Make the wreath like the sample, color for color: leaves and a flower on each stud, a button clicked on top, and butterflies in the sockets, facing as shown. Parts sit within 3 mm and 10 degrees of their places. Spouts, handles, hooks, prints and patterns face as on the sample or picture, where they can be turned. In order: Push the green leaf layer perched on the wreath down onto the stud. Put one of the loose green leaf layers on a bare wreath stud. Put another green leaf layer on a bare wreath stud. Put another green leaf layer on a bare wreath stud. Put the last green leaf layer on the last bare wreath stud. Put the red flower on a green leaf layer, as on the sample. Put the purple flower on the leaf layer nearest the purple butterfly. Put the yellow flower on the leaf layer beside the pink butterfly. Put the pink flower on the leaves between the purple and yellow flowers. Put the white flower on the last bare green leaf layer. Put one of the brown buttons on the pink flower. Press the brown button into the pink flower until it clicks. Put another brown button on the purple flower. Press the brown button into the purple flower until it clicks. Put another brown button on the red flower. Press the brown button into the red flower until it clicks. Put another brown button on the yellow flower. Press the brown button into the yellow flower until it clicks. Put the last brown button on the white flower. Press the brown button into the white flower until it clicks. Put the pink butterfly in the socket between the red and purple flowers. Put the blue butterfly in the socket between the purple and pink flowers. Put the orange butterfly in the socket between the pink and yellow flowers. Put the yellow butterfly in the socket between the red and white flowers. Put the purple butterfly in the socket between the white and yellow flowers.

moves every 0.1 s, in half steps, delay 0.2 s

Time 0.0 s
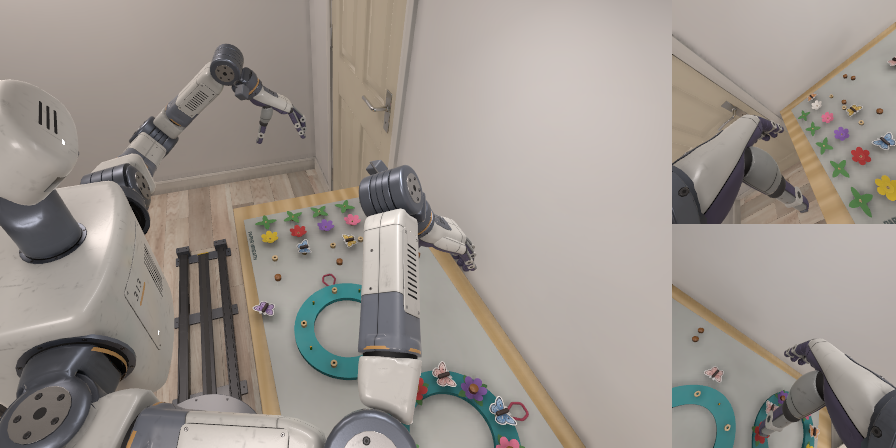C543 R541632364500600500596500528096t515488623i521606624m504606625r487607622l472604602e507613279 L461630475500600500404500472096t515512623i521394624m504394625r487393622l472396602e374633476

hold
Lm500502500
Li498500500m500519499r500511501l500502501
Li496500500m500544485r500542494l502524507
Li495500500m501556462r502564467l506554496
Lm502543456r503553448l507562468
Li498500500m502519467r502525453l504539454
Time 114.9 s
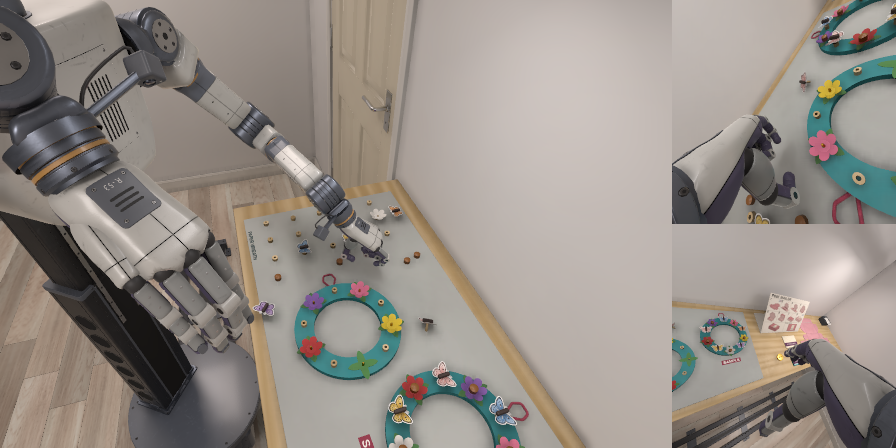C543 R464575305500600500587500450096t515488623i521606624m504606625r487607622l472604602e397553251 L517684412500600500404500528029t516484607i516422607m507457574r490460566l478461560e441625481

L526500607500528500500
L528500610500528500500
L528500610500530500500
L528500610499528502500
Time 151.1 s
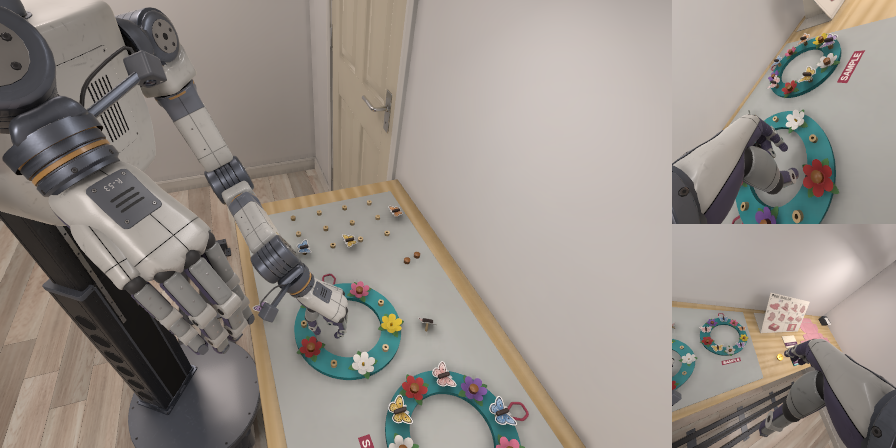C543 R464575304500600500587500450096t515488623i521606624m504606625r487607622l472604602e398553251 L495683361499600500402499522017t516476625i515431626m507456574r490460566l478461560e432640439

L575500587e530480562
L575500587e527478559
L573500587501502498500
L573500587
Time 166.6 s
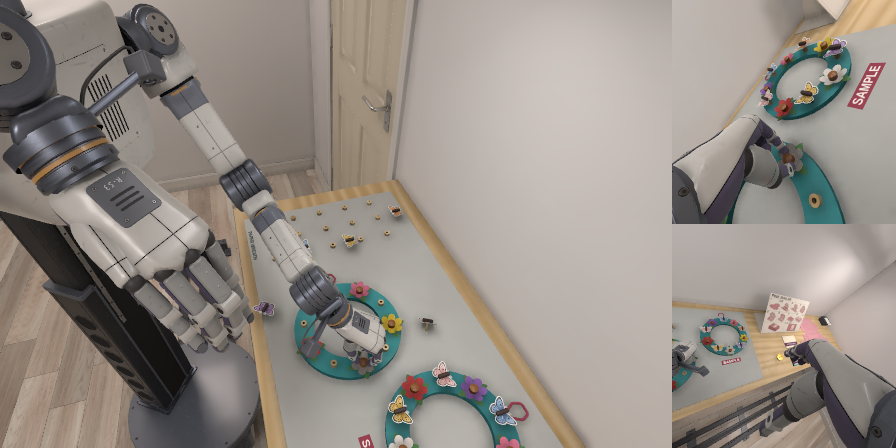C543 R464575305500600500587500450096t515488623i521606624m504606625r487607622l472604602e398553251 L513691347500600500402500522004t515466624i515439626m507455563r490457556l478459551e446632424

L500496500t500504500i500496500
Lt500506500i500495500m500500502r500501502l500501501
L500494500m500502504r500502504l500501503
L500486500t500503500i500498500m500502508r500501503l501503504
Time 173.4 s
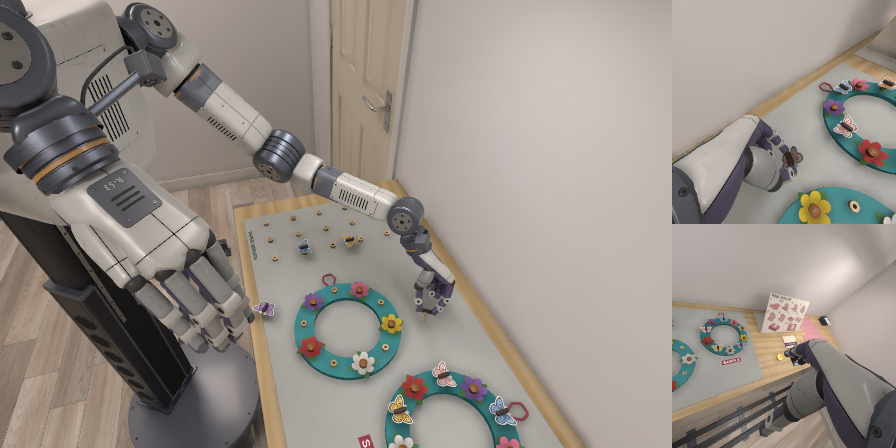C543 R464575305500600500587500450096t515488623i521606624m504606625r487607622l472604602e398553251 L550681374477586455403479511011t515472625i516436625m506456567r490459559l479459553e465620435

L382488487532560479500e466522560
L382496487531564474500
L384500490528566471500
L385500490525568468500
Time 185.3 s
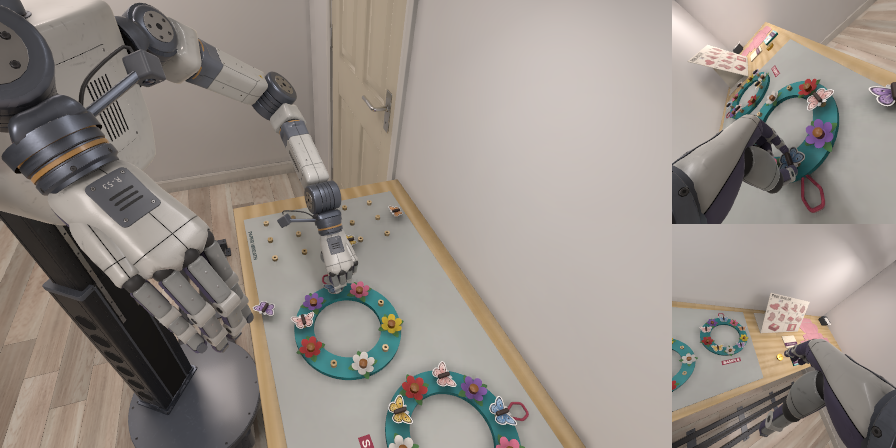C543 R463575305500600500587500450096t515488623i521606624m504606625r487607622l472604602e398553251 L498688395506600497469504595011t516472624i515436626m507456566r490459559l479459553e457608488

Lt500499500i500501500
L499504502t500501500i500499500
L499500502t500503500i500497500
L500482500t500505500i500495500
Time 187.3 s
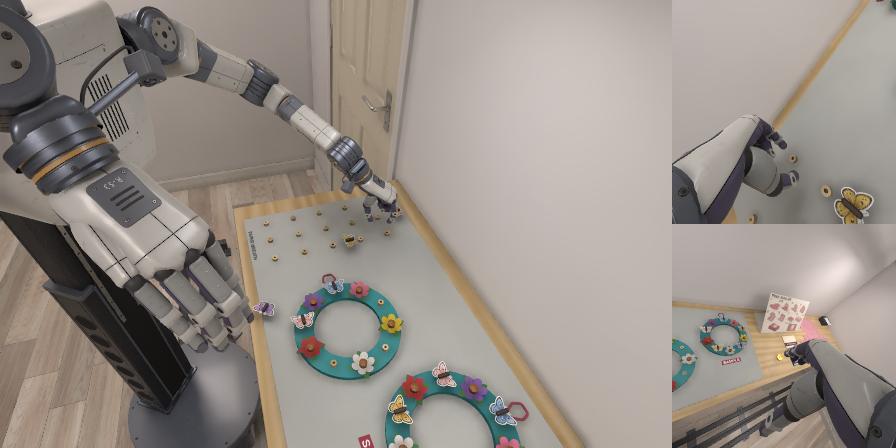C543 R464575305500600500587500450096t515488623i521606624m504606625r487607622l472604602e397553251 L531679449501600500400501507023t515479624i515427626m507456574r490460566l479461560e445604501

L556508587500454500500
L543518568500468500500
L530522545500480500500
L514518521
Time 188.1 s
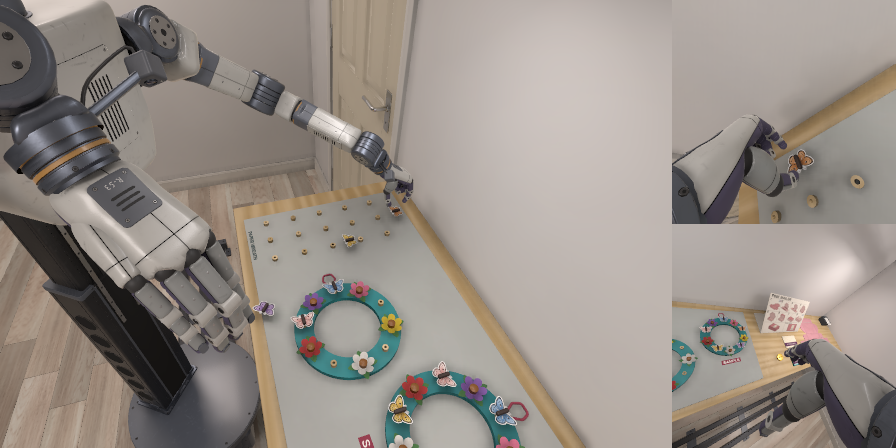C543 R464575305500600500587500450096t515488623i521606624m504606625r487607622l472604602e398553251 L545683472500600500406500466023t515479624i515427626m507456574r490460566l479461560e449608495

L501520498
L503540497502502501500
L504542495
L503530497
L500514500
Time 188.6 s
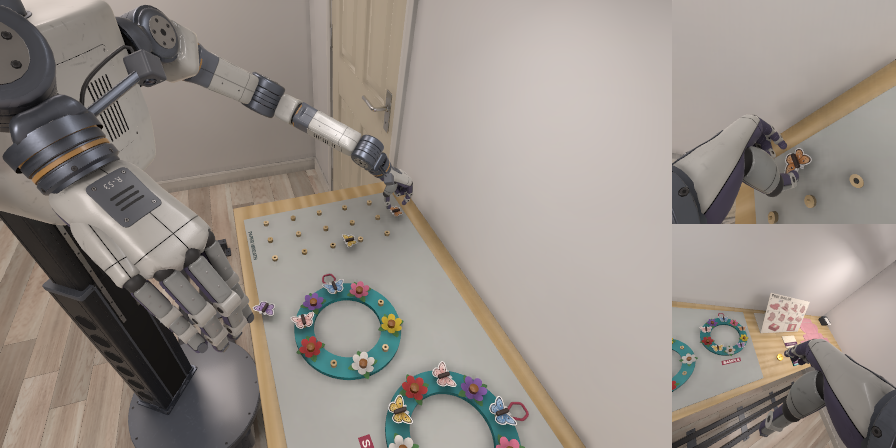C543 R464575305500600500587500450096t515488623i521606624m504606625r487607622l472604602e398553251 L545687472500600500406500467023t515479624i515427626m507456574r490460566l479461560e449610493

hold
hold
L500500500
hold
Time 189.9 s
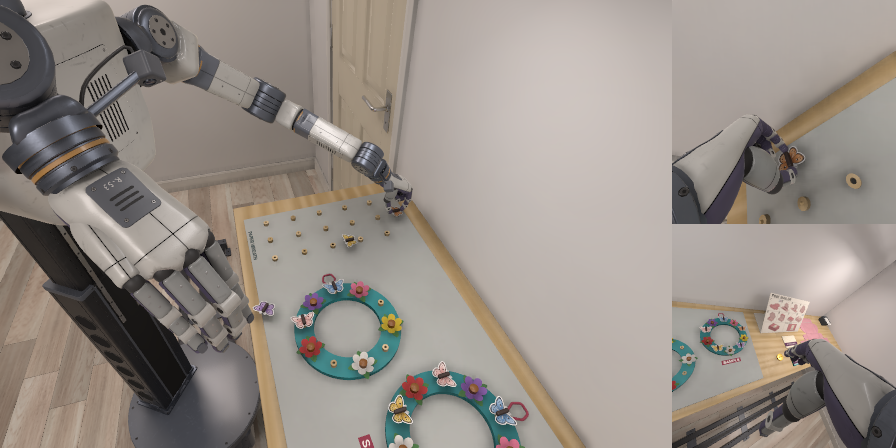C543 R464575305500600500587500450096t515488623i521606624m504606625r487607622l472604602e398553251 L546691471500600500406500467013t515474624i515435625m507456573r490460566l479461559e450612490

L500468500m500500497r500500497l501499498
L498454493500504500500m500500497l500499498
L495440477500512500500i501504499m500500497r500499498l500500498
L489442450500524500500e500470527
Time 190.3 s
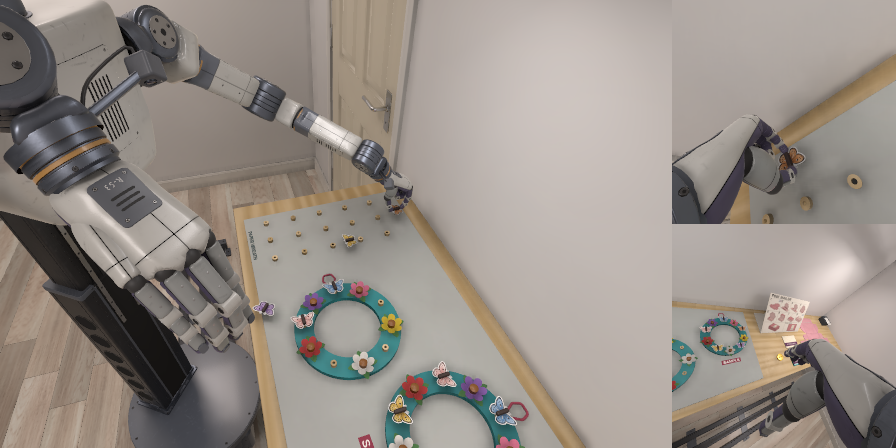C543 R464575305500600500587500450096t515488623i521606624m504606625r487607622l472604602e398553251 L546688471500600500406500467012t515473624i515436625m507456569r490460562l479460556e449611492

L481458421500536500500
L475478395500550500500
L473490386498558499500
L473498386497564501500
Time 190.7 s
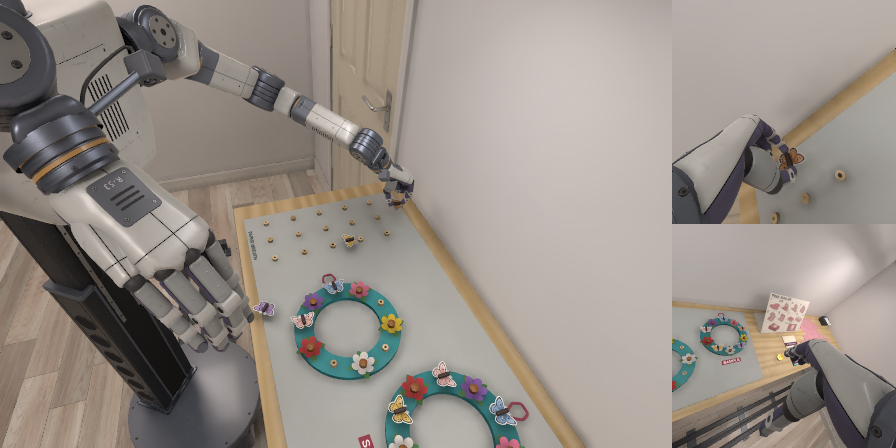C543 R464575305500600500587500450096t515488623i521606624m504606625r487607622l472604602e398553251 L544678463500600501402500481012t515473624i516436625m507456566r490459560l479460554e449606496

L473500386499568502500
L473500386500572500500
L473500386500572500500
L473500388497572501500
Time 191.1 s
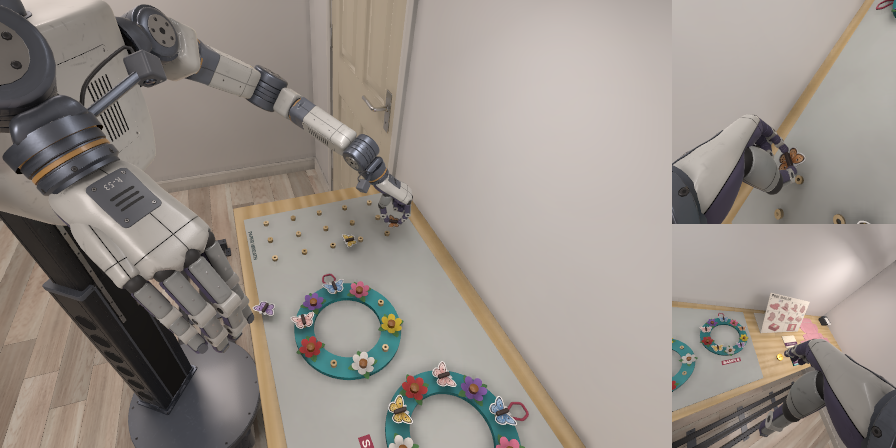C543 R464575305500600500587500450096t515488623i521606624m504606625r487607622l472604602e398553251 L538676440500600501403500523012t515473624i516436625m507456566r490459560l479460554e452606495

L473500386497572501500
L475500389500568500500
L473500386500564500500
L473502386500560500500e542508436
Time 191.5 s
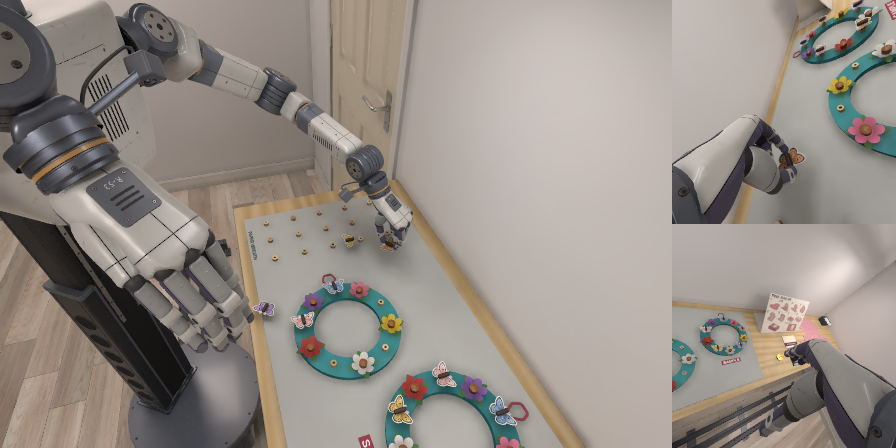C543 R464575305500600500587500450096t515488623i521606624m504606625r487607622l472604602e398553251 L533676418500600500425500567012t515473624i516436625m507456566r490459560l479460554e458605489

L473504388500552500500
L478512407500540500500
L484522432500526500500
L491524463500514500500
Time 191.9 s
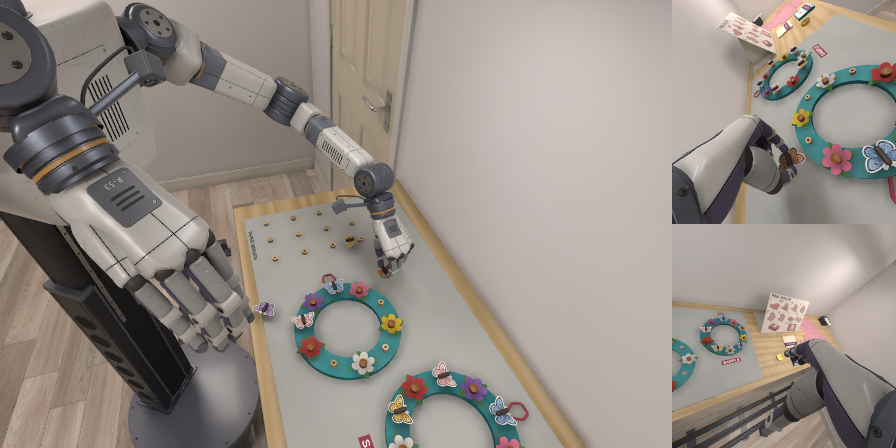C543 R464575305500600500587500450096t515488623i521606624m504606625r487607622l472604602e398553251 L528677396500600501458499591012t515473624i516436625m507456566r490459560l479460554e467607476

L497512484
hold
hold
hold
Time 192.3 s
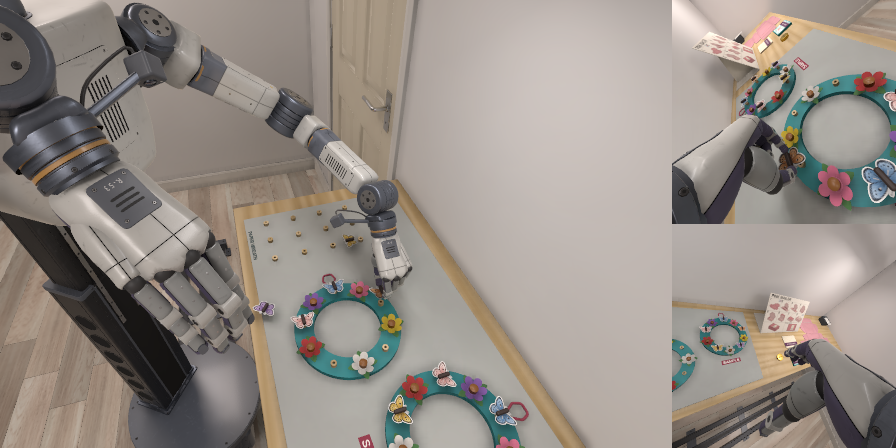C543 R464575304500600500587500450096t515488623i521606624m504606625r487607622l472604602e398553251 L526680386500600501469499595012t515473624i516436625m507456566r490459560l479460554e469610468

L501512503492500499500t501495499r499499499
L503524503486500498500
L501528504
L500520500
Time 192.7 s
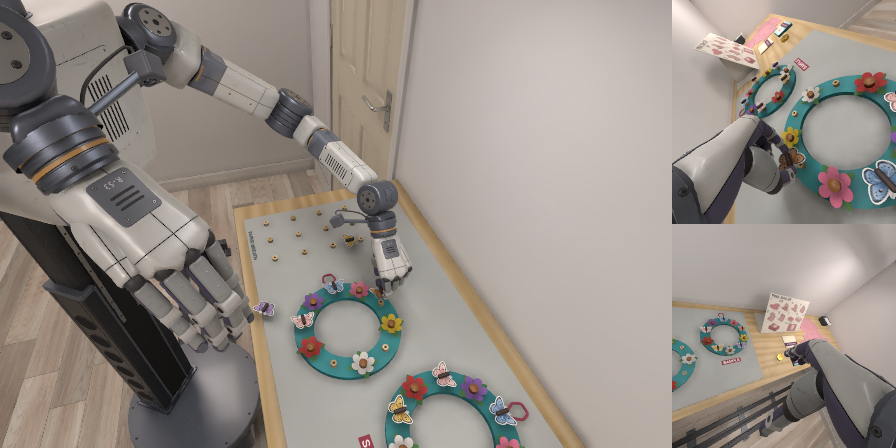C543 R464575305500600500587500450096t515488623i521606624m504606625r487607622l472604602e398553251 L526681386500600499469501595012t515473624i516436625m507456566r490459559l479460554e468610468

L500516500
L500516500
L500512500
hold
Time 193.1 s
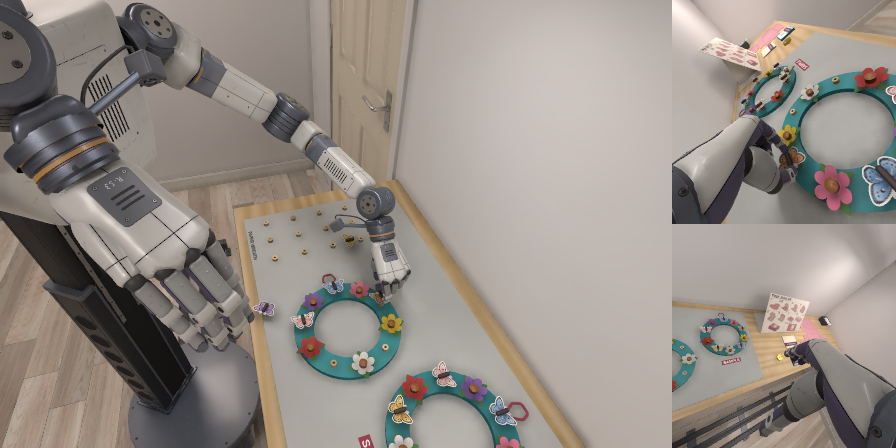C543 R464575305500600500587500450096t515488623i521606624m504606625r487607622l472604602e398553251 L526685386501600495470506595012t516472624i516436625m507456566r490458559l479460554e466613467

hold
hold
L500510500
L500516500
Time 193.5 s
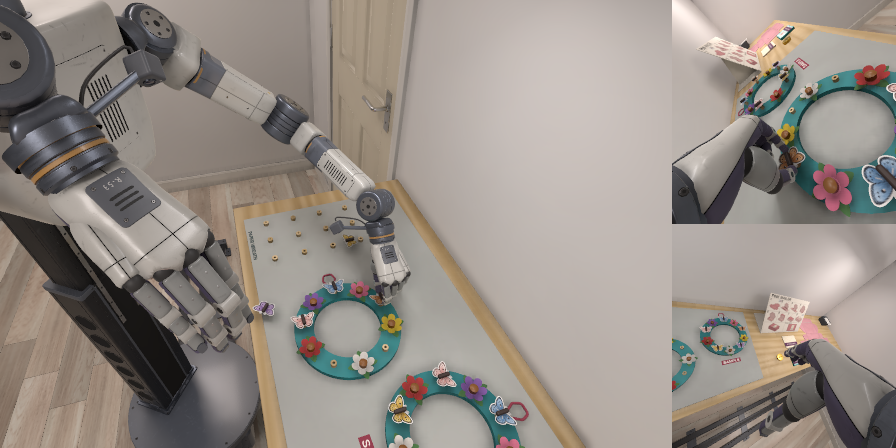C543 R463575305500600500587500450096t515488623i521606624m504606625r487607622l472604602e398553251 L526686386501600494469506595011t516472624i516435625m507456566r490458559l479460554e466613467

L497516501
hold
hold
L499506502t500498500i500503500
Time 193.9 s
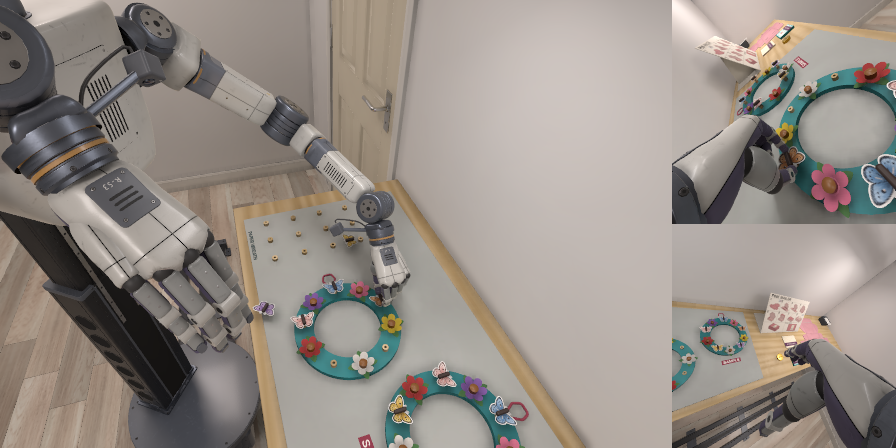C543 R463575305500600500587500450096t515488623i521606624m504606625r487607622l472604602e398553251 L526688386501600494469506595011t516472624i516435625m507456566r490458559l479460554e466614466

Lt500499500i500501500
L500504500t500501500i500499500
L500500500t500503500i500497500
L499482502t500504500i500495500
L498462506500498500500i500496500
L492454525500488500500i500497500m500500502r500500502l500500501
L485464548500474500500t500502500i500498500m500501505r500500503l500500503
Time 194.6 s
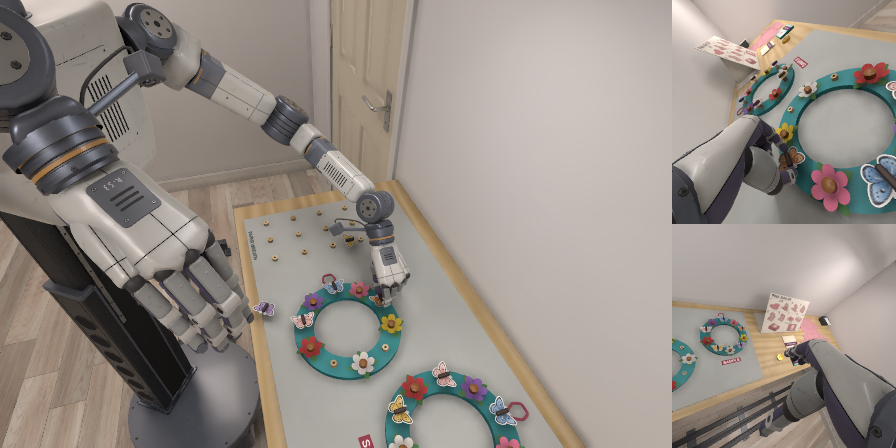C543 R464575305500600500587500450096t515488623i521606624m504606625r487607622l472604602e398553251 L526687386501600495469505595015t515475624i515432625m507456566r490458559l479460554e466614467

L475480570502456501500t500502500i500498500m499500506r500499503
L472490581501440503500i500498500m499500505r500500503l500500503
L471496577501432503500t500502500m500500504
L475498572501430503500m500500502r500500502
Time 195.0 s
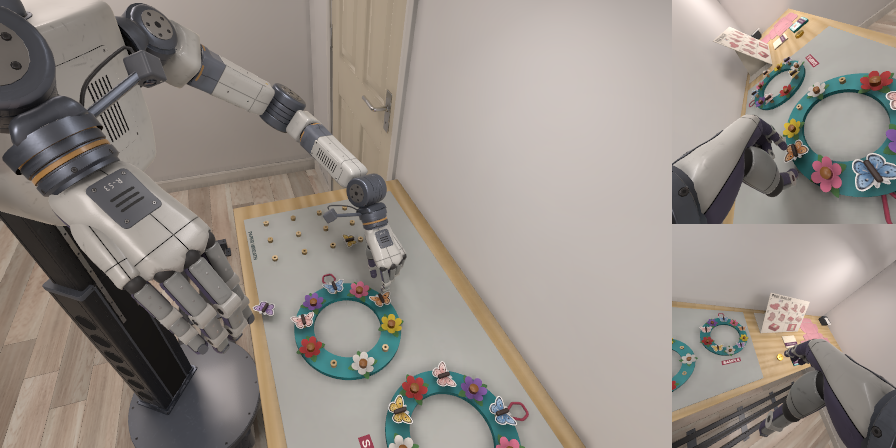C543 R464575305500600500587500450096t515488623i521606624m504606625r487607622l472604602e398553251 L523680394502600496454505589019t515477624i515429625m507457570r490458562l478460556e462610479

L479500567502430501500r500500502l501500501
L481500565502428501500m500500501
L481500565501428503500r500501501
L479502565501430503500l500501501
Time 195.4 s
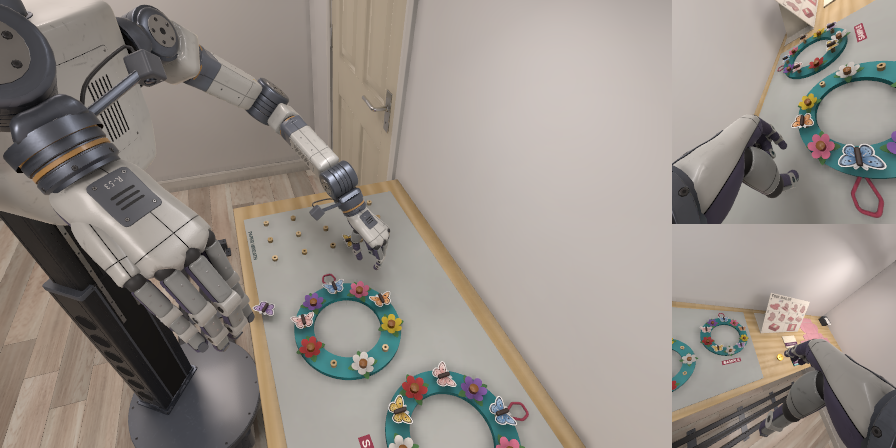C543 R464575305500600500587500450096t515488623i521606624m504606625r487607622l472604602e398553251 L518679409502600497419503559022t515479624i515427625m506457574r490458564l478460558e450613490

L478502569503430503500r500501501
L477504570503430503500
L476506576501430504500e461514504
L472512579501436504500
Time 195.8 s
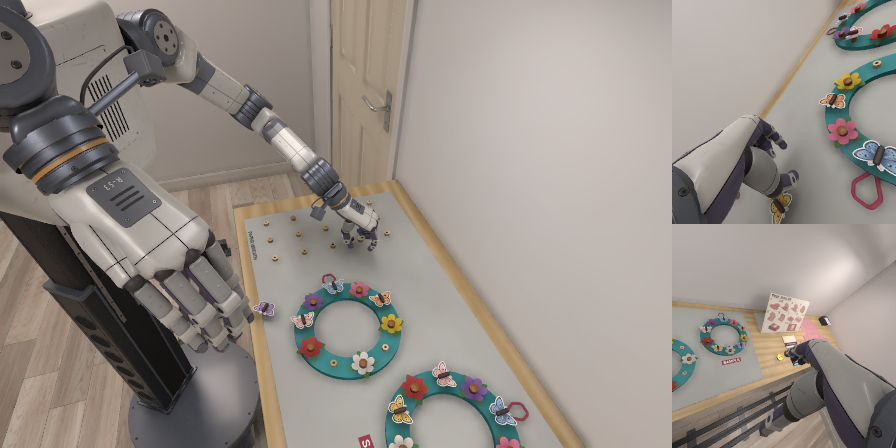C543 R464575305500600500587500450096t515488623i521606624m504606625r487607622l472604602e398553251 L514679422502600499401502515022t515479624i515427625m506457574r490459565l478461559e438618492

L478520569501452503500
L485526546501470503500
L493520523
L498508508
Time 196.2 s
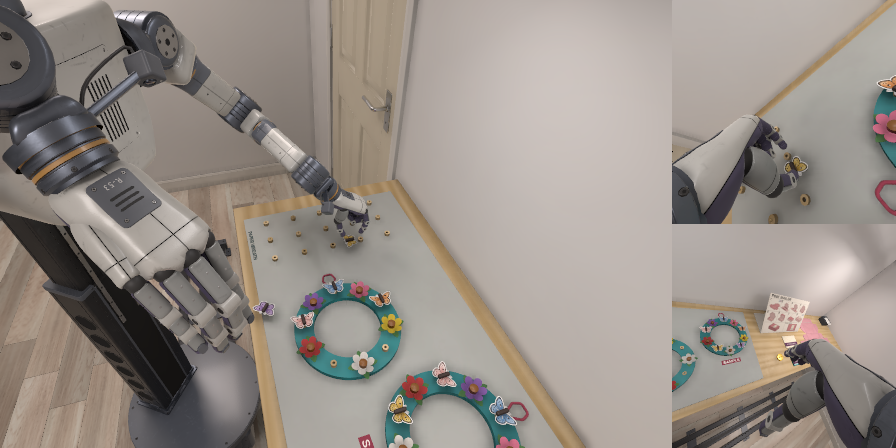C543 R464575305500600500587500450096t515488623i521606624m504606625r487607622l472604602e398553251 L509681437500600500404500474022t515479624i515427625m506457574r490459566l478461559e431620493

hold
L498500499500500500500
hold
hold
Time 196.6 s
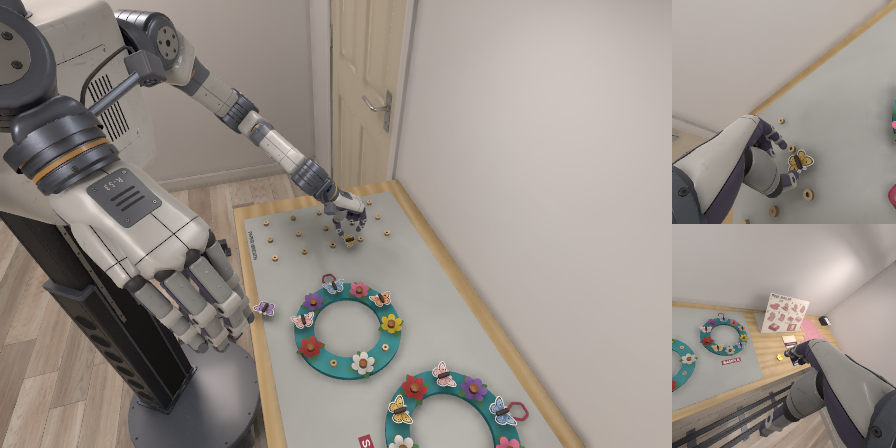C543 R464575305500600500587500450096t515488623i521606624m504606625r487607622l472604602e398553251 L508683440500600500405499468022t515479624i515427625m506457574r490459566l478461559e429621493

L501522498
L503540497501500498500
L501542496
L501530498
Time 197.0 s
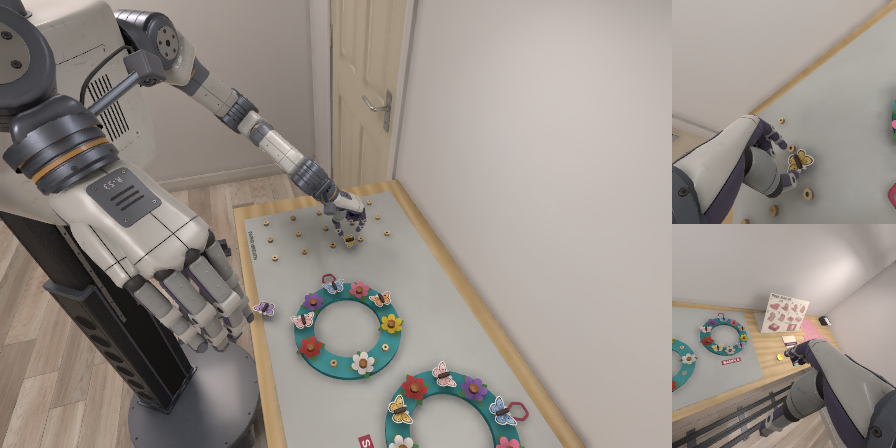C543 R464575305500600500587500450096t515488623i521606624m504606625r487607622l472604602e398553251 L508684440500600500405500468022t515479624i515427625m506457574r490459566l478461559e429621493

L500516500
hold
hold
Lt500497500i500504500
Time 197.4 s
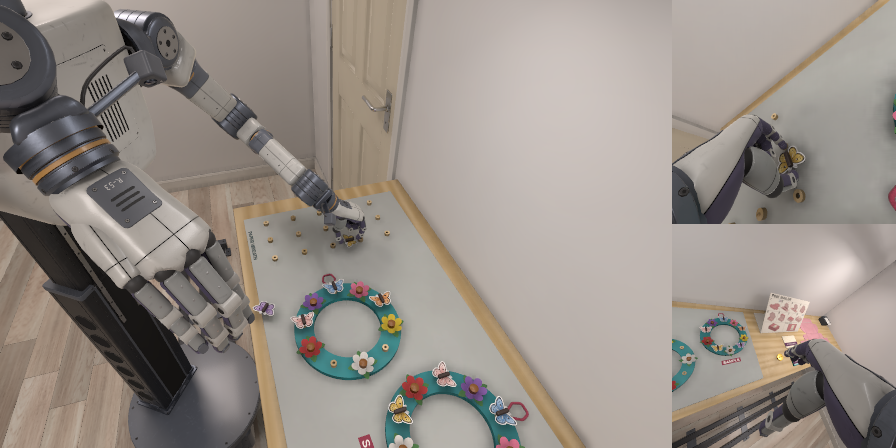C543 R464575305500600500587500450096t515488623i521606624m504606625r487607622l472604602e398553251 L508691439500600500405500468022t515479624i515427625m506457574r490459566l478461559e428624490

hold
Lt500497501
Lt500497501i500504500
Li500504500
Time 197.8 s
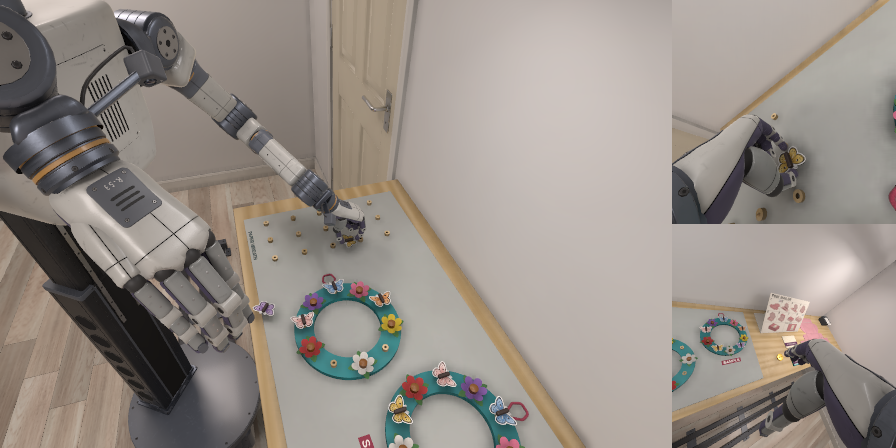C543 R464575305500600500587500450096t515488623i521606624m504606625r487607622l472604602e398553251 L508691439500600500405500468018t515477624i515430625m506457574r490459566l478461559e428624490

Lt500501500
Lt500496499m500500499
Lt500495499i500503499m500500497r500500497l501499498
Lt500493499i500505499
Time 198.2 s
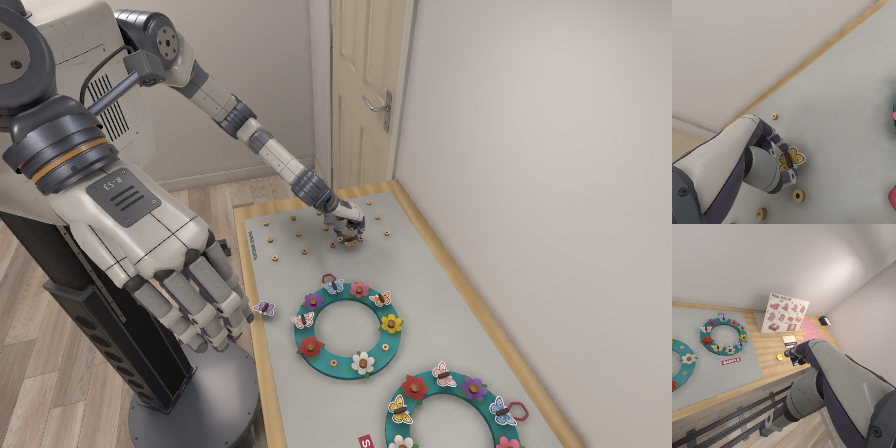C543 R464575305500600500587500450096t515488623i521606624m504606625r487607622l472604602e398553251 L508691439501600500405500468015t515476625i516434625m506457574r490459566l478461559e428624490

L500498500m500500497r500500497l501500497
L500492500m500500497r500500497l500500498
L500476500t500495499i501505499m500500497l500500498
L501460498500502500500m500500497r500500497l500500498
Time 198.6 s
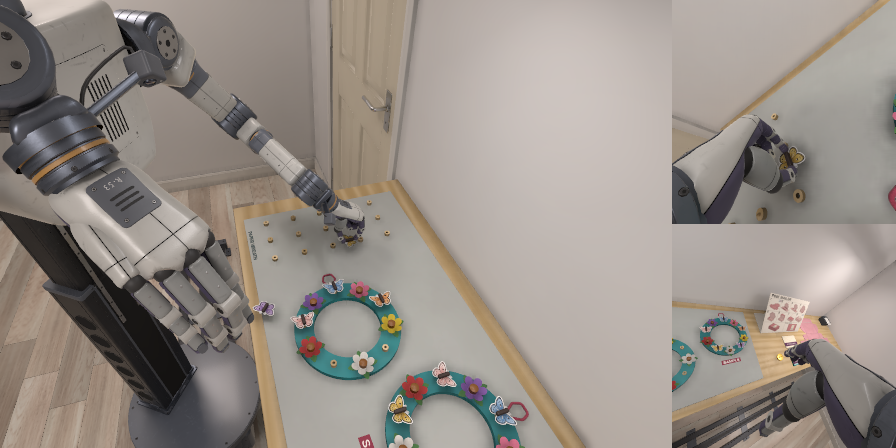C543 R464575305500600500587500450096t515488623i521606624m504606625r487607622l472604602e398553251 L508691439500600500405500468012t515472624i515435625m507457571r490459563l479460557e428623490

L499444483500508500500e516482516
L496438461500518500500m500499498r500499498l500499498
L490448425500532500500
L486468399499542502500
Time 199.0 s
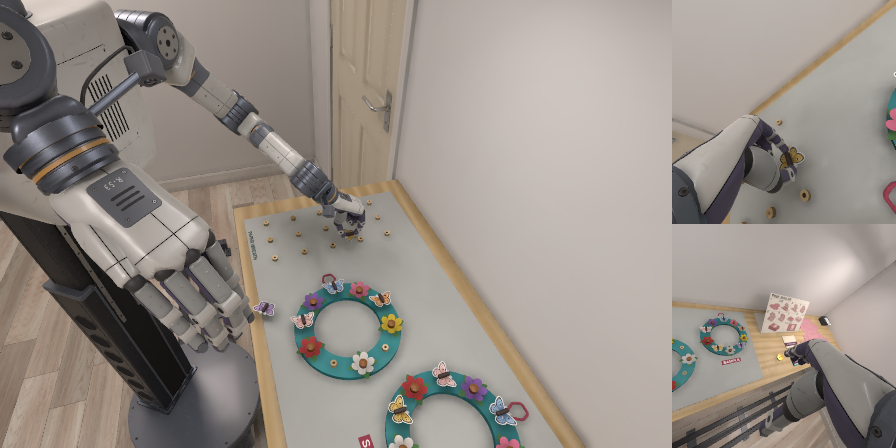C543 R464575305500600500587500450096t515488623i521606624m504606625r487607622l472604602e398553251 L508682437501600500404501471011t515472624i516435625m507457568r490460560l478460555e429621492

L484486381499552502500
L487496378500560500500
L487500378500566500500e543506463
L484500379500568500500e550500463
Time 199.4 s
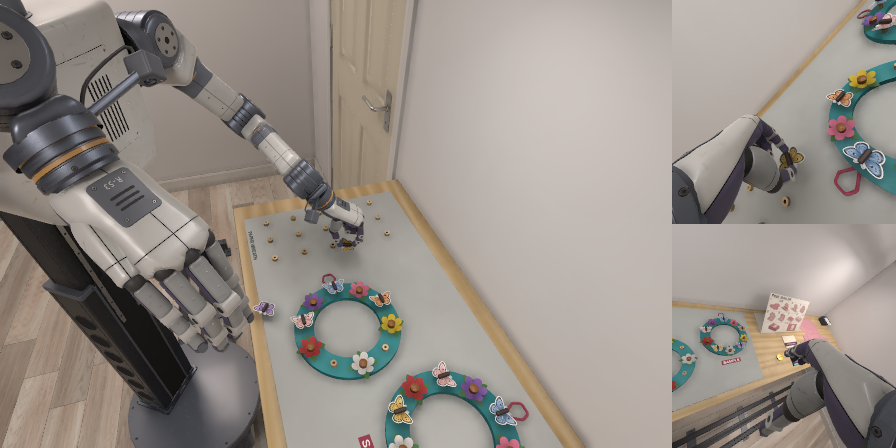C543 R464575305500600500587500450096t515488623i521606624m504606625r487607622l472604602e398553251 L505676417500600500400500501011t515472624i516435625m507456567r490459559l478459553e434622489

L484500379500572500500
L484502379497572501500
L485500377497572501500
L485500376497570501500
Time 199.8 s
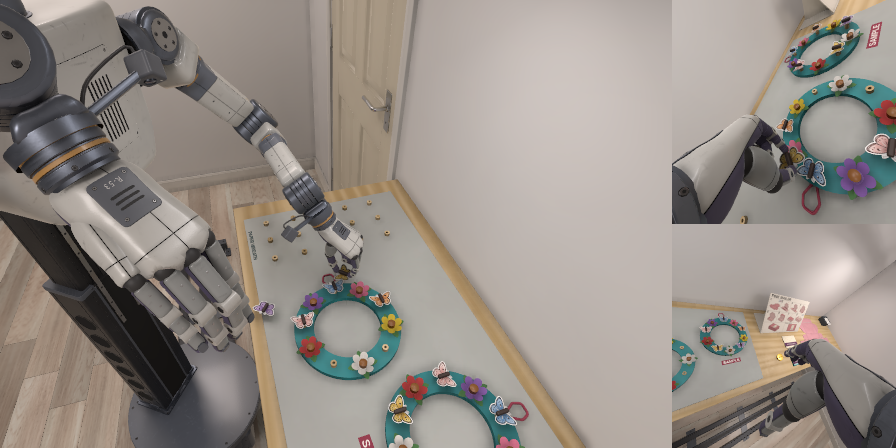C543 R464575305500600500587500450096t515488623i521606624m504606625r487607622l472604602e398553251 L503676393500600501411500547011t515472624i516435625m507456567r490459559l478459553e444623481

L485500376500566500500
L485500377500562500500
L484502379498554499500
L486506388497546501500
